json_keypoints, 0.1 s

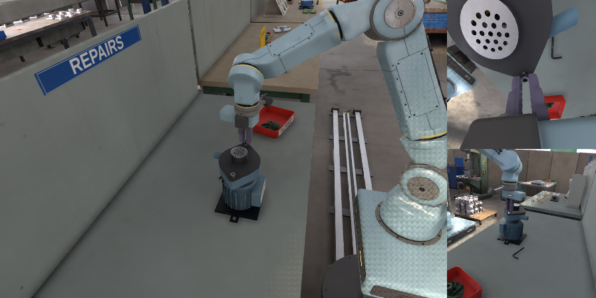R 535 -1 188, 0 2 -100, 97 -24 0, 11. Camera 388 629 648, 26 -75 -61, -96 -29 -6
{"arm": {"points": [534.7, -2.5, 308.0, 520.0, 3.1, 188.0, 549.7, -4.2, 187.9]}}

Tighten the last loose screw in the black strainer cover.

{"arm": {"points": [535.5, 0.3, 306.0, 526.1, 10.9, 186.0, 547.1, -6.9, 185.9]}}
